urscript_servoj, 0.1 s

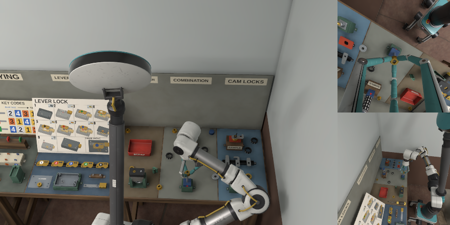R joints 146 57 -82 126 129 -107 -24, 491 -209 134, 0 1 -100, -17 99 1, 18, tips 0 -13 199, 14 9 199, -14 9 199. Torso joints 107. Base. Camera -489 -403 1668, 64 18 -74, 23 -97 -3
servoj([2.5542, 1.0035, -1.4395, 2.1988, 2.2448, -1.8608, -0.4137])
rq_move(229)
set_thumb([0.000, -0.013, 0.199])
set_index([0.014, 0.009, 0.199])
set_middle([-0.014, 0.009, 0.199])
set_torso([0.107])
set_base([0.000, 0.000, 0.0000])

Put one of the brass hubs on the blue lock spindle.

servoj([2.5233, 1.0237, -1.4560, 2.2444, 2.2093, -1.8257, -0.4106])
rq_move(251)
set_thumb([0.000, -0.007, 0.197])
set_index([0.004, 0.005, 0.196])
set_middle([-0.004, 0.005, 0.196])
set_base([0.000, 0.000, -0.0001])
